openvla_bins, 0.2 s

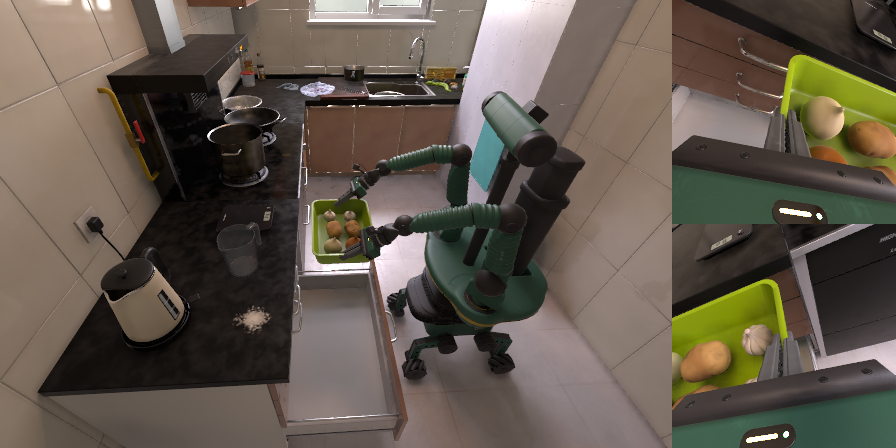R 6 -94 1379, -77 57 28, -6 -51 86, 3. L 28 120 1127, -78 44 45, -6 -76 64, 3. Base. Camera 1607, 1 -77 -64

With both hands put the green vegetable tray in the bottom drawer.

129 166 134 128 128 128 1 128 166 134 128 128 128 1 128 128 128
